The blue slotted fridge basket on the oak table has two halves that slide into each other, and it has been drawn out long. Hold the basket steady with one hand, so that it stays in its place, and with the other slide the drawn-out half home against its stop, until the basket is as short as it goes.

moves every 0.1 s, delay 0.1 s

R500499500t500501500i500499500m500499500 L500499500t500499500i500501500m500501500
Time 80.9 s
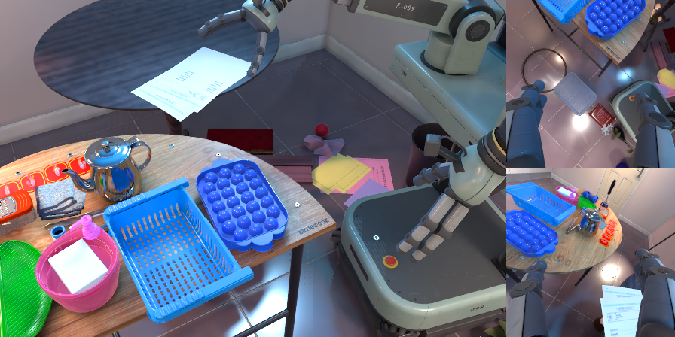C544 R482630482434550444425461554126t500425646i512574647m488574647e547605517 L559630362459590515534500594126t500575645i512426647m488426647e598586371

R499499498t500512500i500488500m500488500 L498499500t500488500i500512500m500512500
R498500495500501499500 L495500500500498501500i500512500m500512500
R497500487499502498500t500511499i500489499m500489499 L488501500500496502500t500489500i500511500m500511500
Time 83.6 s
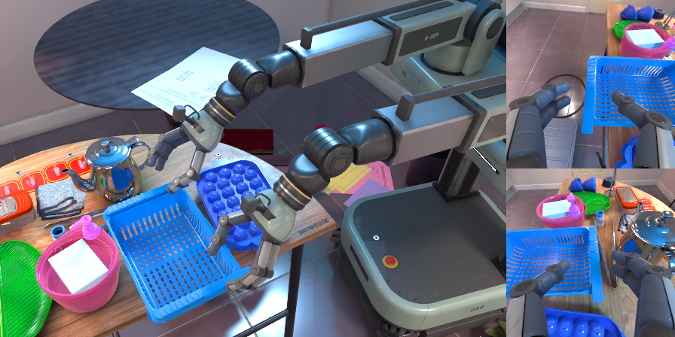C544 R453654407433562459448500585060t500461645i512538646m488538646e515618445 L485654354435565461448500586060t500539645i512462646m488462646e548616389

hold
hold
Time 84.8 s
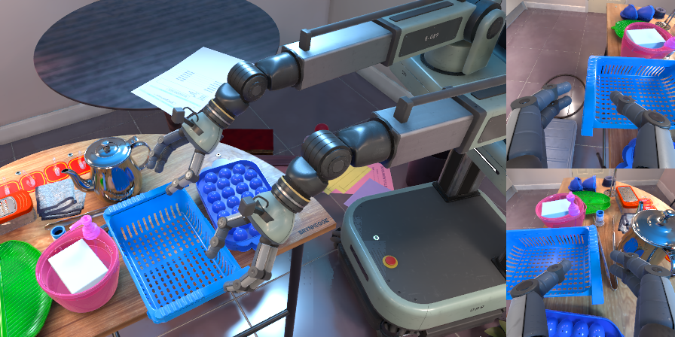C544 R453655406433562459448500585053t500465645i512534646m488534646e514619445 L485655354435565461448500586053t500535645i512466646m488466646e547618388

R486524493t500505500i500495500m500495500 L487525493t500495500i500505500m500505500
R486525493t500505500 L487525493
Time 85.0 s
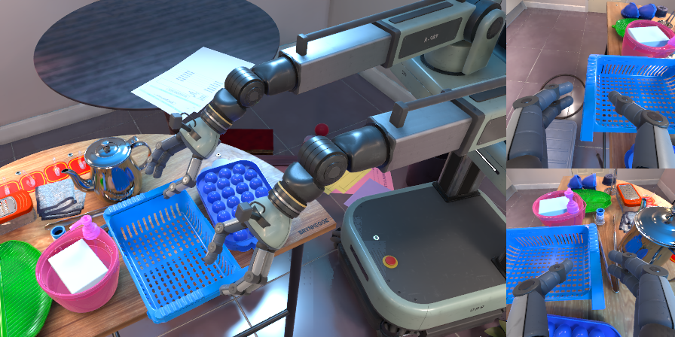C544 R451658405433562459448500585050t500466645i512533646m488533646e513621444 L483658353435565460448500585050t500534645i512467646m488467646e546619388

R488521494t500505500i500496500m500496500 L490521494t500495500i500504500m500504500
R491516495500499500500t500505500i500496500m500496500 L492516495t500495500i500504500m500504500
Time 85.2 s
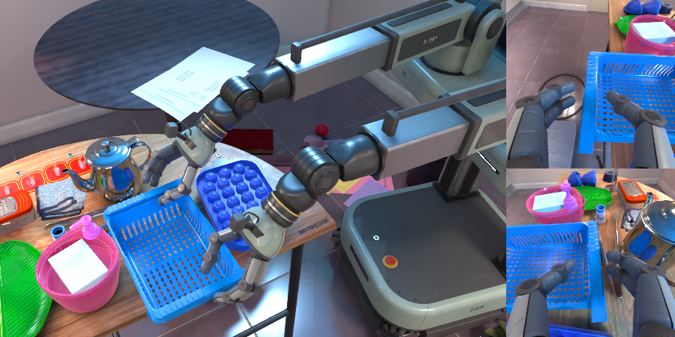C544 R448663404433562459448500585043t500470645i512530646m488530646e510626442 L480663351435565460448500585043t500531645i512470646m488470646e542625386

R493512496t500505500i500496500m500496500 L494512497i500504500m500504500
R495509497t500505500i500496500m500496500 L495509498t500495500i500504500m500504500
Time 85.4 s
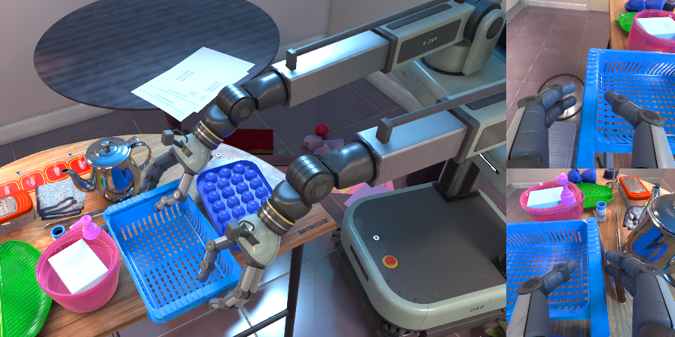C544 R447666403433562459448500585039t500472645i512528646m488528646e509627442 L479666351435565460448500585040t500528645i512472646m488472646e542626386

Rt500505500i500496500m500496500 L497505499t500495500i500504500m500504500
Rt500505500i500496500m500496500 Li500504500m500504500
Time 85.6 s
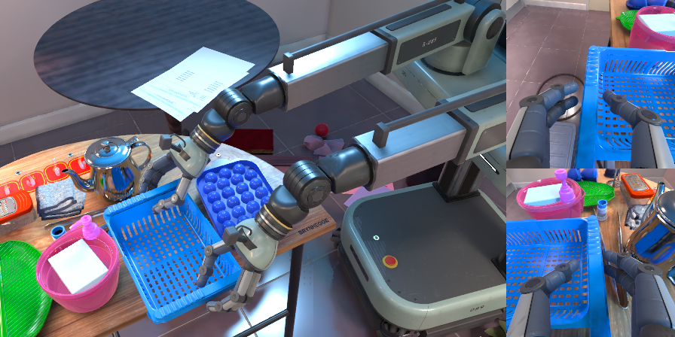C544 R446667402433562459447500585034t500475645i512526646m488526646e508629441 L479668350435565460447500585035t500526645i512474646m488474646e541627385

Rt500505500i500496500m500496500 L500500500t500496500i500504500m500504500
Rt500505500i500499500m500496500 Lt500496500i500504500m500504500
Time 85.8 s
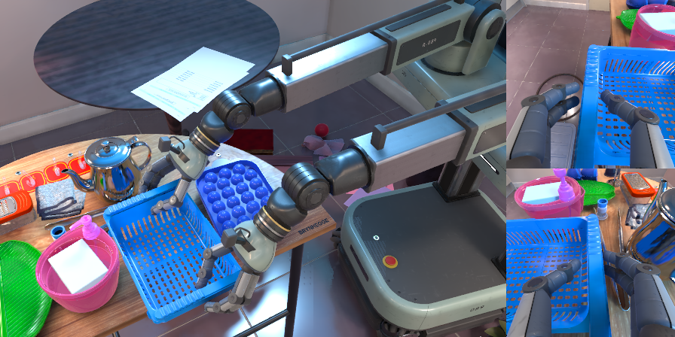C544 R446668402433562459447500585029t500478645i512524646m488523646e508629441 L478668350435565460447500585029t500523645i512477646m488477646e540628385

Rt500505500i500501500m500496500 Lt500496500i500504500m500504500
Rt500505500m500496500 Lt500496500i500504500m500504500
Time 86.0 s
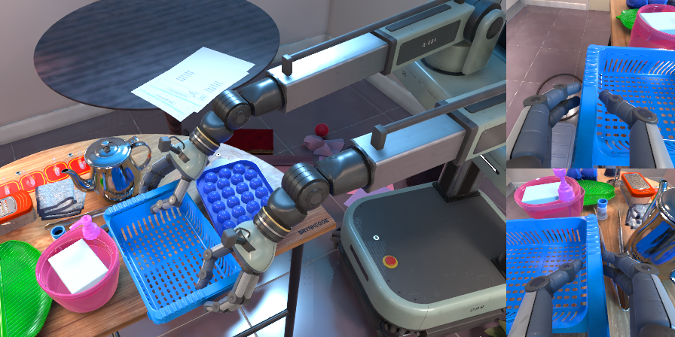C544 R446668402433562459447500585024t500481645i512522646m488521646e508629441 L478668350435565460447500585025t500521645i512479646m488479646e540628385

Rt500505500m500502500 Lt500496500i500498500m500498500
Rt500504500 Lt500496498i500503499m500502499
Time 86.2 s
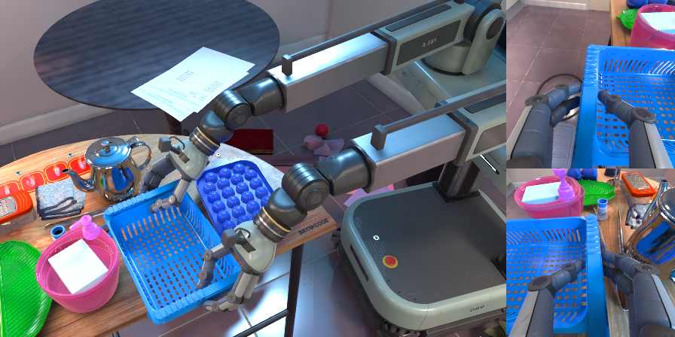C544 R446668402433562459447500585019t500485645i512524646m488519646e508630441 L478668350435565460447500585021t500519645i512480646m488481646e540628385

Rt500501500m500501500 Lt500487495i500510497m500509497
Rt500505498i500495499m500494499 Lt500479490i500517494m500517494
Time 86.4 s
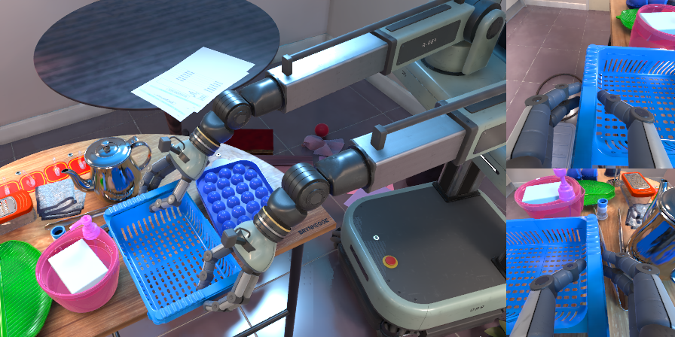C544 R446668402433562459447500585020t500486646i512524646m488521646e508630441 L478668350435565460448500585020t500518645i512480646m488481646e540628385

Rt500513494i500489497m500487497 Lt500478489i500518493m500516494
Rt500521489i500483495m500482494 Lt500479490i500520493m500511496
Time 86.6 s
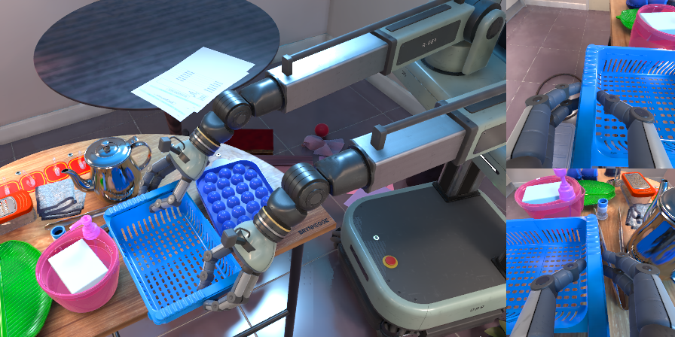C544 R446668402433562459447500585019t500486646i512523646m488520646e508630441 L478668350435565460447500585014t500515644i512480646m488488644e540628385

Rt500522488i500483494m500484494 L500499501i500522492m500505499
R501499499i500480493 L498499505i500523492
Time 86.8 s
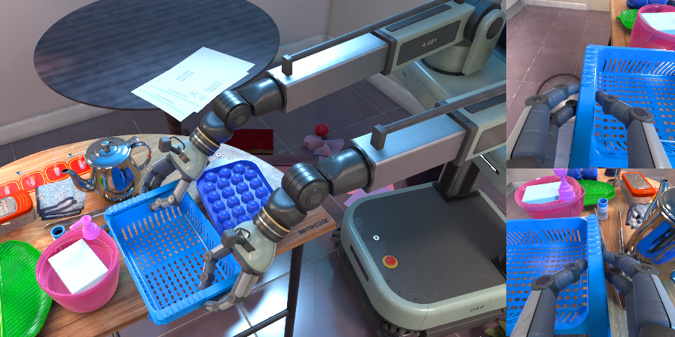C544 R446668402433562459447500585011t500489644i512522646m488510644e508630441 L478668350435565460447500585010t500514644i512480646m488494641e540628385

R502499498i500478493m500495499 L494499510m500503499
L490499517i500524491
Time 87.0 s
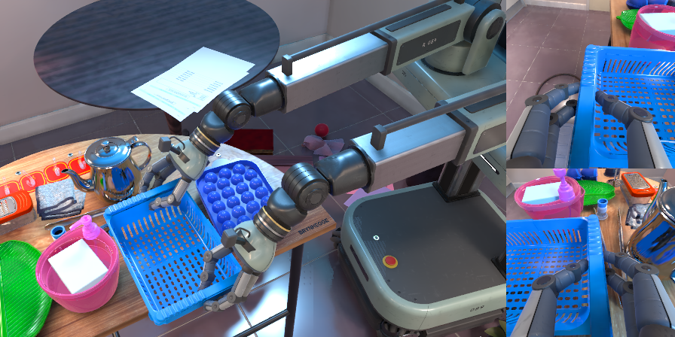C544 R446668402433562459447500585007t500490644i512523646m488505642e508630441 L478668350435565460447500585010t500514644i512479646m488495642e540628385

Rt500519490i500478492 L486499523
Rm500495498 L485499525
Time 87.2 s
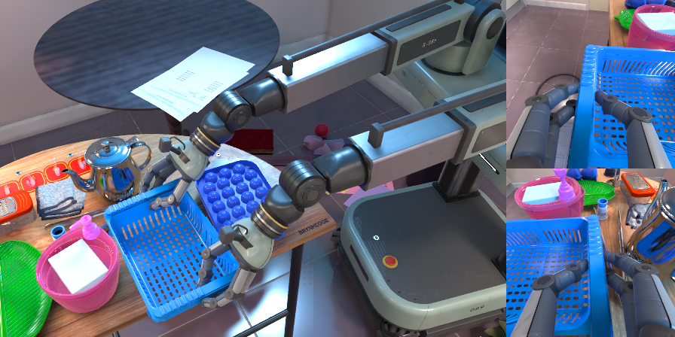C544 R446668402433562459448500585007t500490644i512523646m488505642e508630441 L476668353435565460447500585010t500513644i512479646m488495642e538628389

L484499526
L486499524
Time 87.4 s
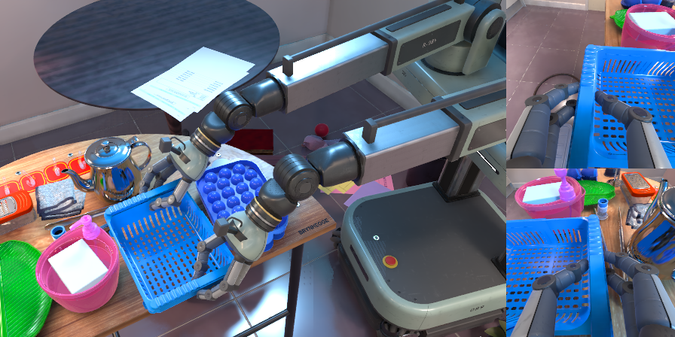C544 R446668402433562459448500585007t500490644i512523646m488505642e508630441 L474668357435565460447500585010t500513644i512479646m488495642e537628390

L487499521
R501499498 L490499517
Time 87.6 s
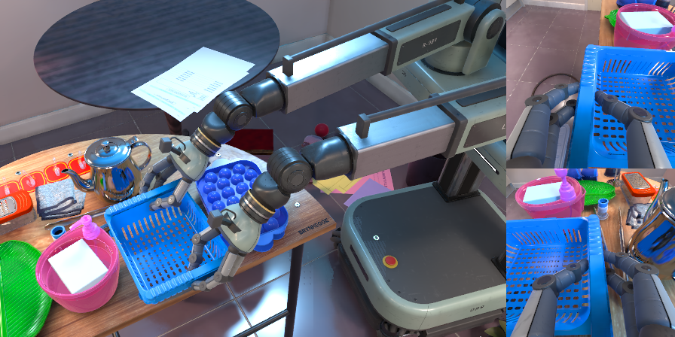C544 R446668402433562459448500585007t500490644i512523646m488505642e508630441 L472668361435565460447500585010t500513644i512479646m488495642e535628394

R502499497 L492499514
R503499496 L494499511i500525490m500504498
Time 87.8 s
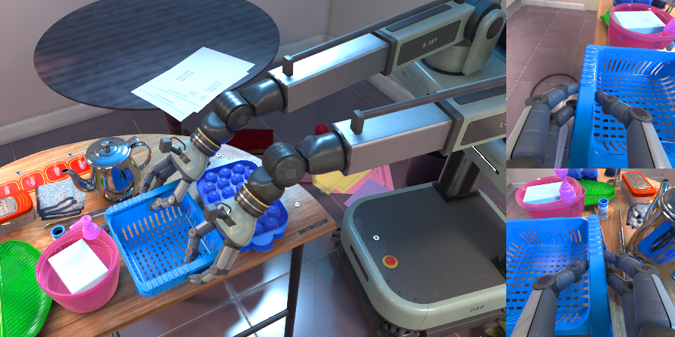C544 R446668402433562459448500585007t500490644i512523646m488505642e508630441 L470668364435565460447500585010t500513644i512479646m488495642e533628396

R503499495 L495499509
hold
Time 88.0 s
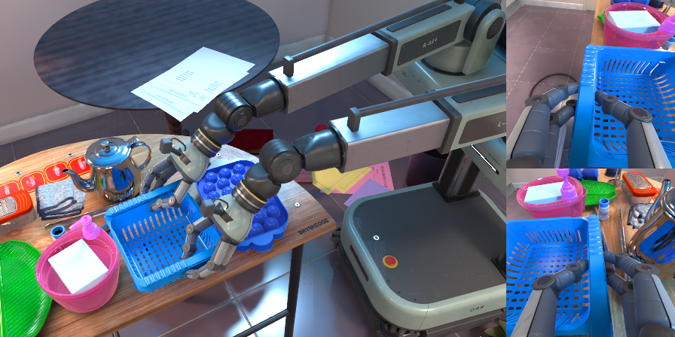C544 R446668401433562459448500585007t500491644i512523646m488505642e508630440 L469668365435565460447500585009t500513644i512479646m488495642e532628398

Rt500517491i500476491m500494497 Li500527489m500505498
Lt500484492i500529489
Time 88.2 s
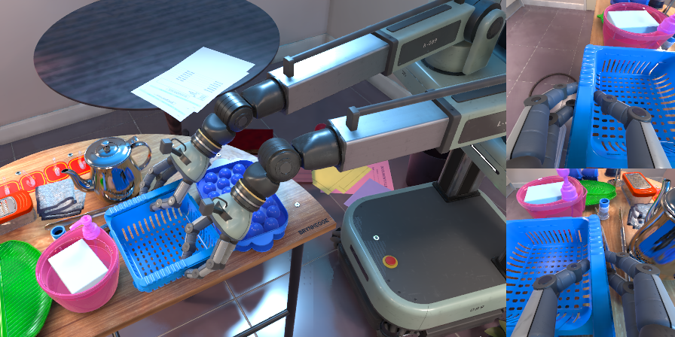C544 R446668401433562459448500585007t500492643i512525646m488506643e508630440 L468668366435565459447500585009t500511643i512477647m488494642e532628398

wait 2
Rt500510495i500482495m500495498 Lt500489496i500520494m500504499
R502499498t500502499i500496499m500499500 L499499503t500497499i500505499m500501500
R501499500t500498500i500501500m500501500 L500499501t500501500i500499500m500499500
R500499502t500496500i500503500m500503500 L501499499t500504500i500497500m500497500
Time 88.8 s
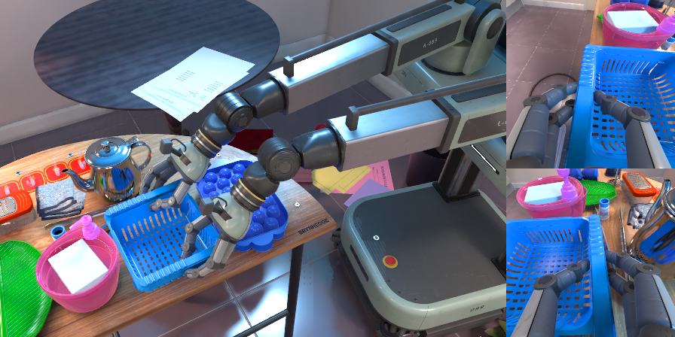C544 R447668401433562459448500585008t500492644i512526646m488507643e508630440 L468668366435565459447500585010t500511644i512476647m488493643e532628398

R498499504t500490500i500505500m500508500 L502499497t500509500i500495500m500492500
R497499505t500475501i500519499m500521502 L503499496t500523501i500482499m500476502
